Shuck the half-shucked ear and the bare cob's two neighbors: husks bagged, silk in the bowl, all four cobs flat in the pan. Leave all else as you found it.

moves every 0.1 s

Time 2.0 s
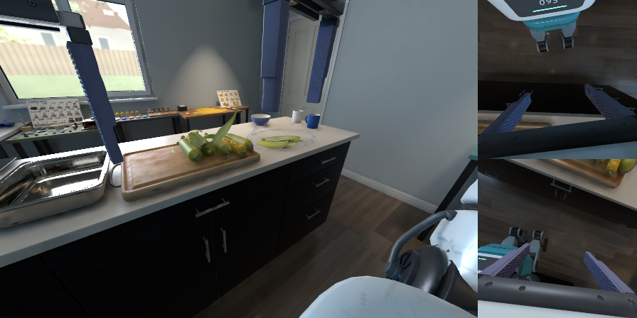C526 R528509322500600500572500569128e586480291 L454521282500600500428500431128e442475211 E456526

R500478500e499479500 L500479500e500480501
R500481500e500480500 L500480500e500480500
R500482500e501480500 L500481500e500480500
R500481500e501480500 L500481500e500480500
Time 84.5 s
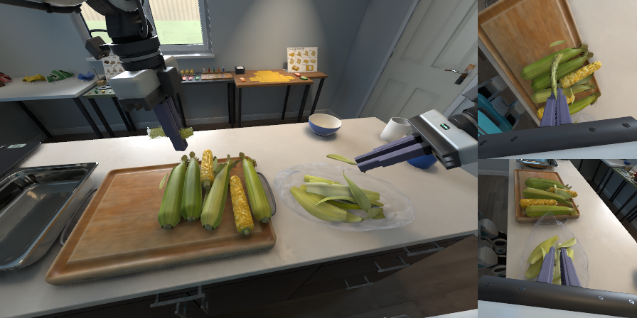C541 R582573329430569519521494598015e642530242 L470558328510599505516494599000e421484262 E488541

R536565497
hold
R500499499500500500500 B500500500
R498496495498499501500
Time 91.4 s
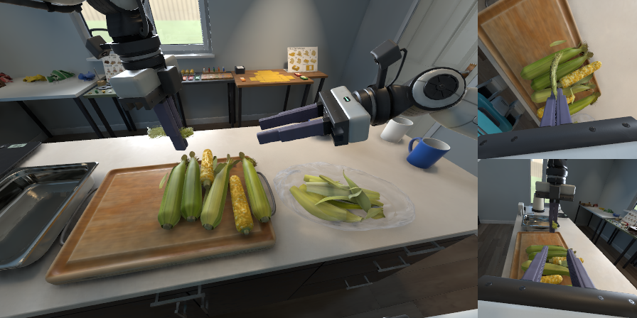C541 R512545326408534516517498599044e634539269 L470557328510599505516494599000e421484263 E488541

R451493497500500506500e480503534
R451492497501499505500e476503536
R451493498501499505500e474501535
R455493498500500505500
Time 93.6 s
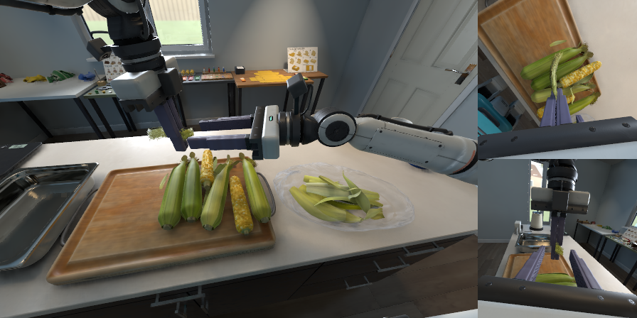C541 R479547327403516517517500599058e616546292 L470558328510599505516494599000e421484263 E488541

R483505503500500502500
R483504503
R489501502
hold
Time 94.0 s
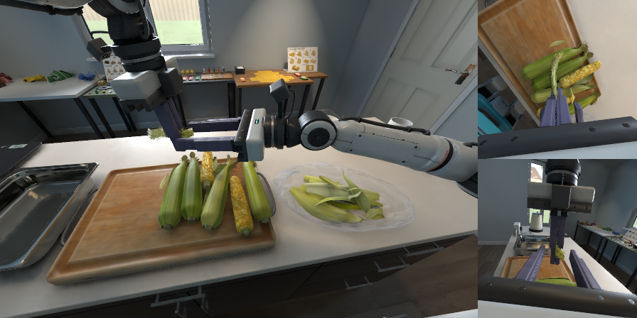C541 R473548327402515516517500599058e611547296 L470558328510599505516494599000e421484263 E488541

hold
R501500500500500500460
R500500500500500500460
R500500500500500500460
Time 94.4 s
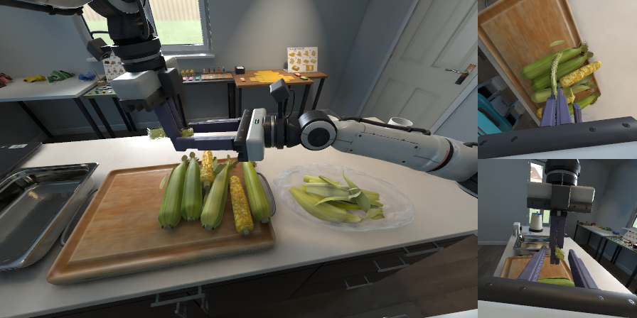C541 R474548328402515516517500599041e611547296 L470558328510599505516494599000e421484263 E488541

R500500500500500500460
R500500500500500500470
hold
hold
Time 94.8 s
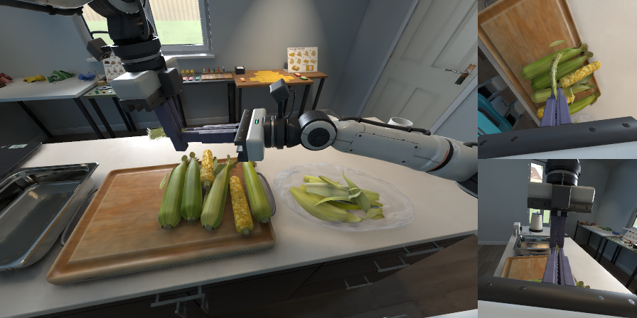C541 R473548327402515516516500599000e611547296 L470558328510599505516493599000e421484263 E488541

hold
hold
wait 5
L500500499500500500540
L500500499500500500540
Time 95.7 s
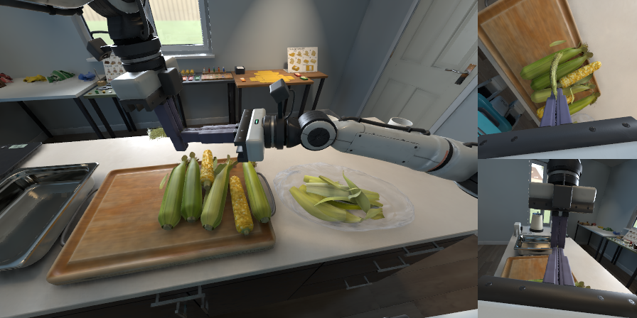C541 R473548327402515516516500599000e611547296 L470558328510599505515494599002e421484263 E488541

L500500499500500500540
L500500500500500500539
L500500500
hold
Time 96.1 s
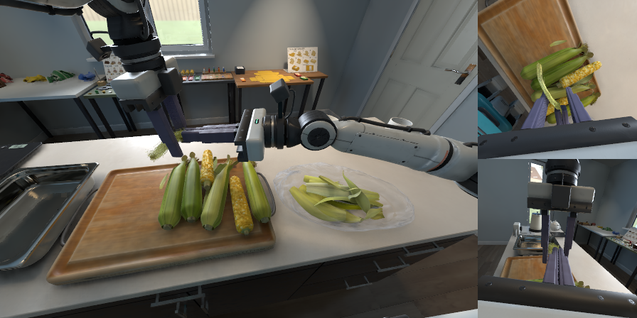C541 R474548328402515516517500599000e611547296 L470558328510599505515494599044e421484263 E488541

hold
hold
hold
hold
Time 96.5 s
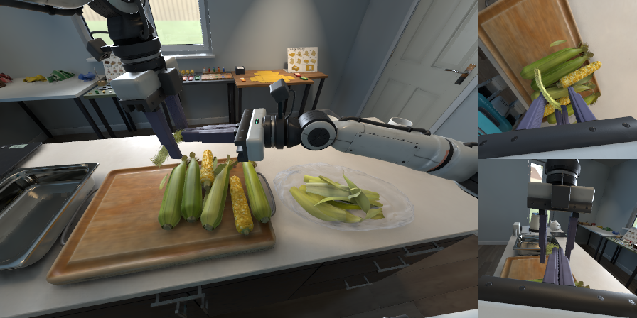C541 R474548328402515516517500599000e611547296 L470558328510599505515494599050e421484263 E488541

hold
hold
R509498499
R526495496
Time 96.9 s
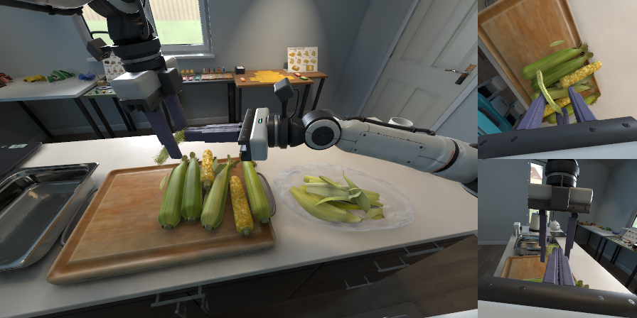C541 R477548327403515517517500599000e613547295 L470558328510599505515494599050e421484263 E488541

R537492494
R540490493500500500500
R539491496500501500500
R539493501499503500500
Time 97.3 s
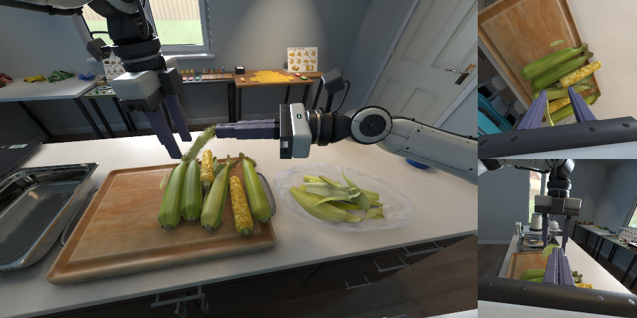C541 R494544325403515518519500598000e625547282 L470558328511599505515494599050e421484263 E488541

R541496515498508499500 L501502504501505501500
R544499533497515498500 L502507511501513502500
R544503548496521497500 L503511516501519503500
R541506556496524497500 L503512517502521503500
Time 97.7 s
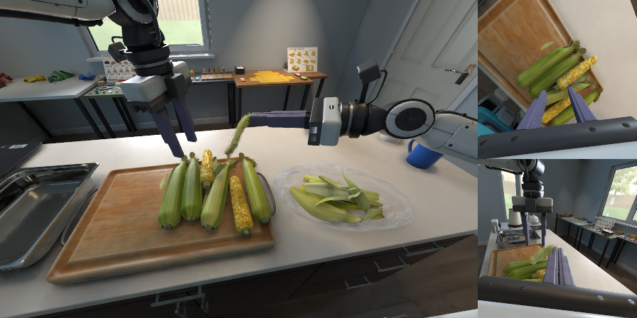C541 R513544341411520541543504590000e633542270 L471561333508600504536493593050e423488267 E488541

R539506557496525497500 L503511517502521503500
R540507557496526497500 L503510517502520503500
R543508556495525497500 L503511518502520503500
R545508554495524497500e497498508 L503511518502520503500
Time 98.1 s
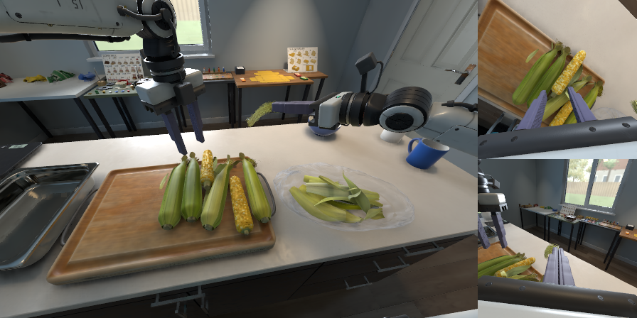C541 R531548366433528569573507568000e633541271 L473566341505600505564493577050e428494273 E488541

R546509552496524497500 L503511517502520503500
R547510550497523497500 L503510517502520503500
R549512547496522498500 L503510518502520503500
R550513545496521498500 L504511518502520503500
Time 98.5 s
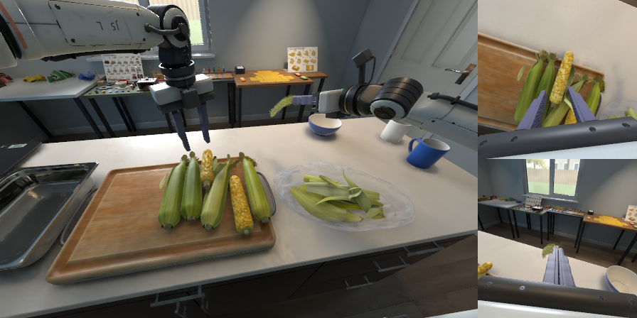C541 R553552388460534585592507540000e631541275 L474570348502600506584495554050e434501279 E488541

R551514543497520497500 L504511517502521503500
R552515541497519497500 L503511518502521503500
R552515539497518498500 L503511518502520503500
R553515538497517498500e488502516 L504511518502520503500
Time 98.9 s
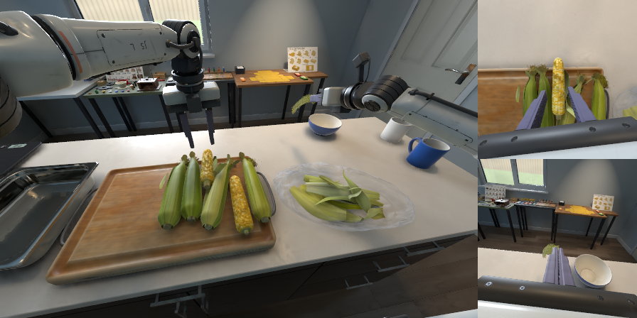C541 R576558406487539591599505513000e626543281 L475575356500600508597498525050e441508283 E488541

R553516538496517498500e485500519 L502508514502516503500
R553515537497517498500
R552515536497517497500 L500500501
R552515536497517497500
